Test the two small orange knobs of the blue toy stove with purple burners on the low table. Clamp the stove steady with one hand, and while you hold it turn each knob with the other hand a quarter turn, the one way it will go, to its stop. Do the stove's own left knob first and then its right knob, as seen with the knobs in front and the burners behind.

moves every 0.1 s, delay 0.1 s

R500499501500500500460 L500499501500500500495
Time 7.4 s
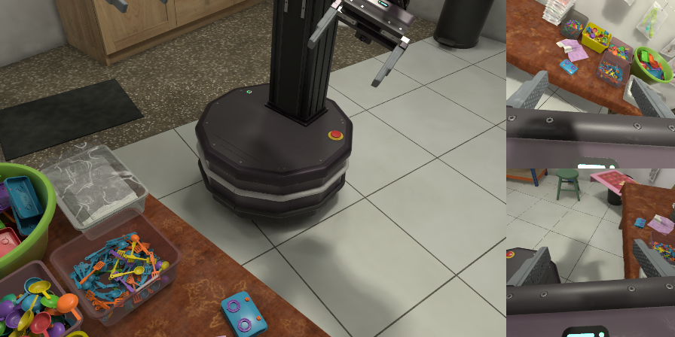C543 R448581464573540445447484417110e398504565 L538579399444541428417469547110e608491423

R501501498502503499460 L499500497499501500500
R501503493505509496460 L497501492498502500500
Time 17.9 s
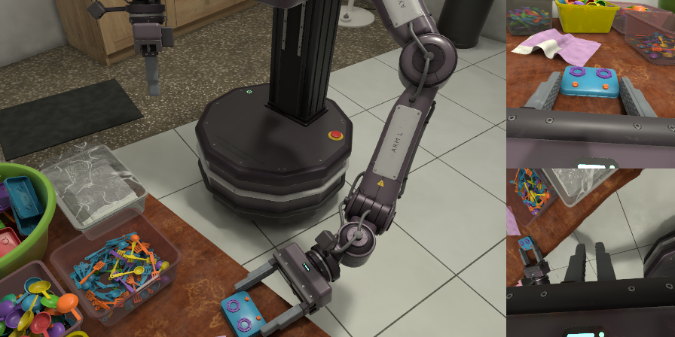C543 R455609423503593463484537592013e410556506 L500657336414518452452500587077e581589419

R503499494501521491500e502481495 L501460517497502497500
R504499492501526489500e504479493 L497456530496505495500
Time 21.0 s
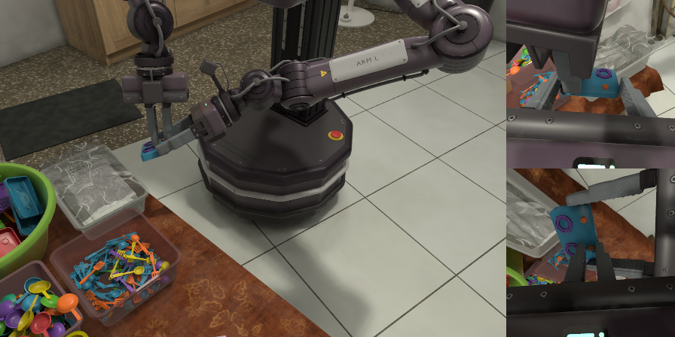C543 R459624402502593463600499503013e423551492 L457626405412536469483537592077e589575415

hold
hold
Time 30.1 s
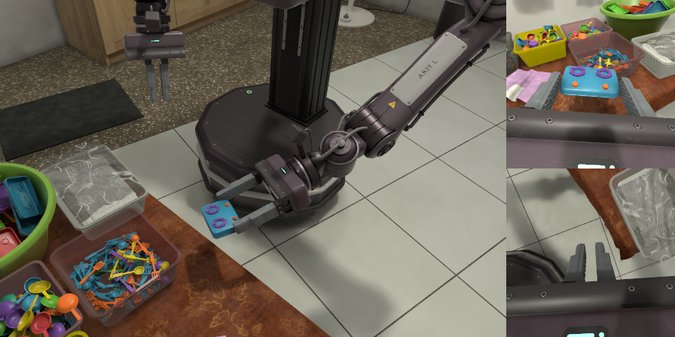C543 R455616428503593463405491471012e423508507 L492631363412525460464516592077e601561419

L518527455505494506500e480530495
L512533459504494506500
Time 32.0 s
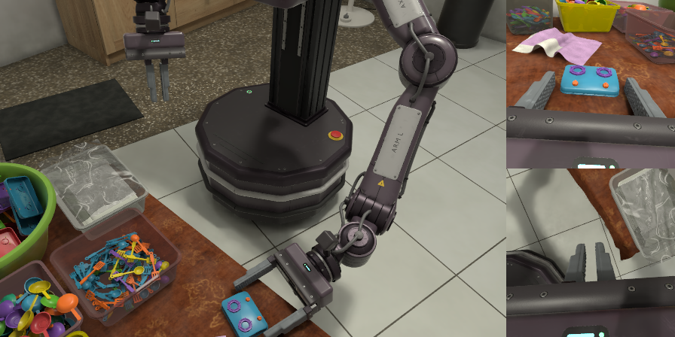C543 R455616428503593463405491471012e423508507 L501658336414518452451500587092e581589419

hold
R499499501499500500540 L508494506500500500518
R499499501499500500540 L518489511
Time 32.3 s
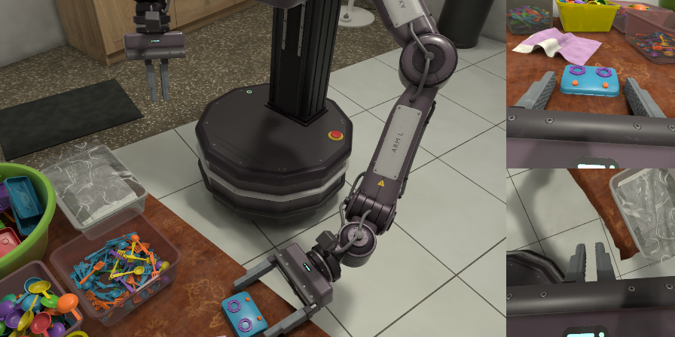C543 R455616428503593463405491471012e423508507 L501658336414518452451500587092e581589419

R500499501500500500540 L527482515
R501499501500500500540 L529476518
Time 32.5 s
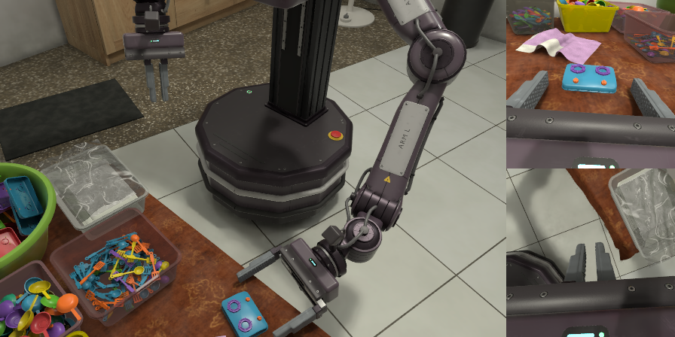C543 R455616428503593463405491471012e422508508 L504656338414518452451500587110e586586419

R500499501500500500540 L527475517
R500499501500500500538 L521477514
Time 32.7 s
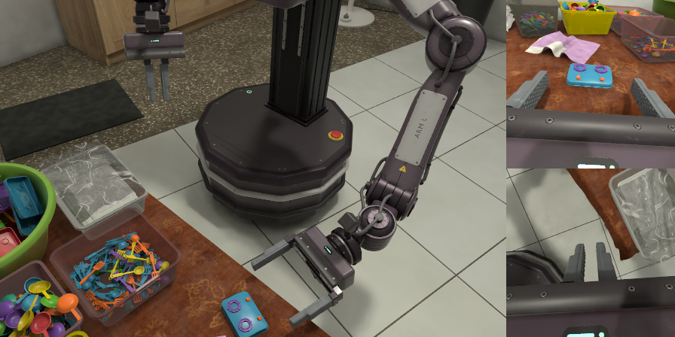C543 R455616428503593463405491471022e422508508 L511651342414519452451500587110e593580420

L515481510
L510486507
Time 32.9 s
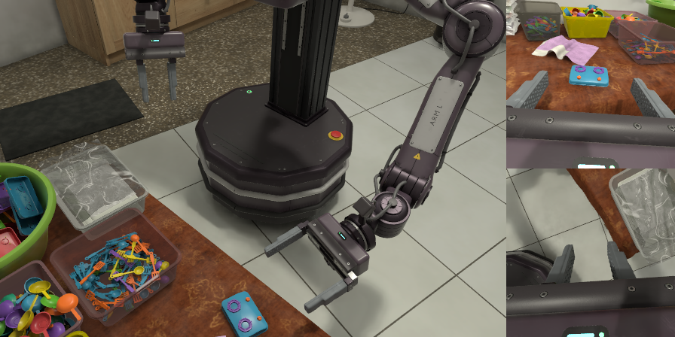C543 R455616428503593463405491471051e422508508 L516647345414519452451500587110e598573420

L506492503
hold
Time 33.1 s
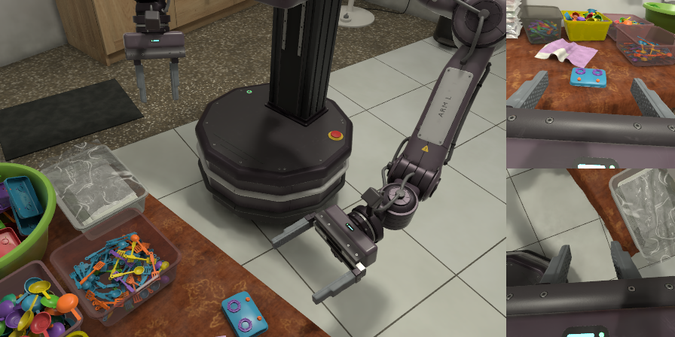C543 R455616428503593463405491471052e422508508 L518643346414518452451500587110e600570421

L500499501
hold
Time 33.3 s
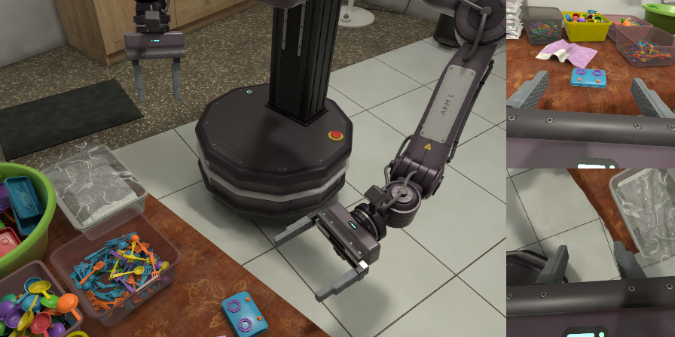C543 R455616428503593463405491471060e422508507 L519643346414518452451500587110e600569421

hold
hold
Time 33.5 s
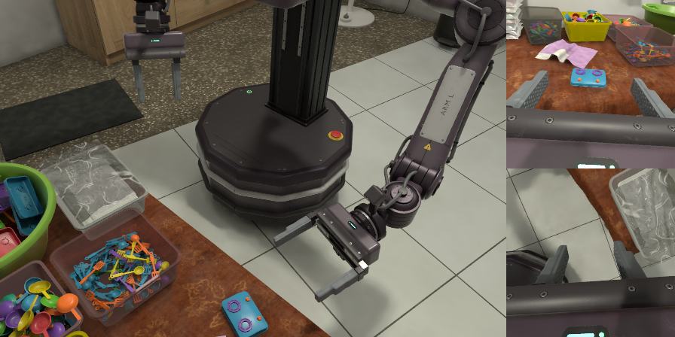C543 R455616428503593463405491471060e422508507 L519643346414518452451500587110e600569421

hold
hold
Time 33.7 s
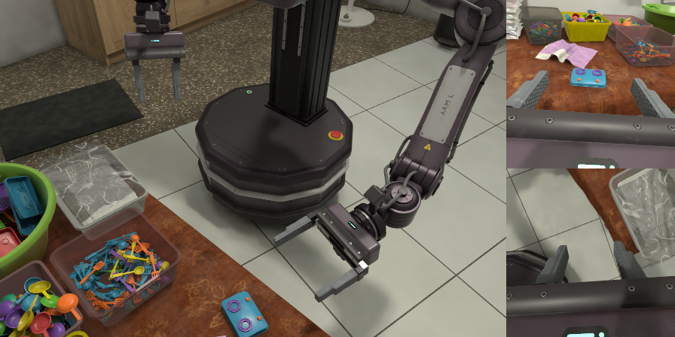C543 R455616428503593463405491471060e422508507 L519643346414518452451500587110e600569421

hold
hold
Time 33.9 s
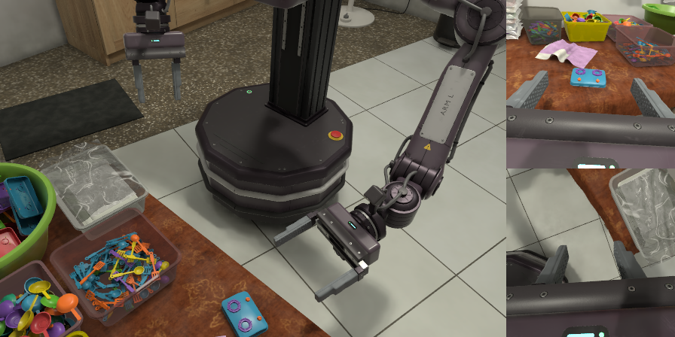C543 R455616428503593463405491471060e422508507 L519643346414518452451500587110e600569421

hold
hold
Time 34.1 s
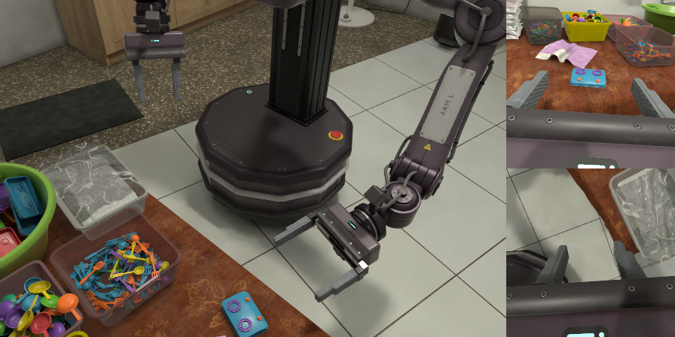C543 R455616428503593463405491471060e422508507 L519643346414518452451500587110e600569421

done
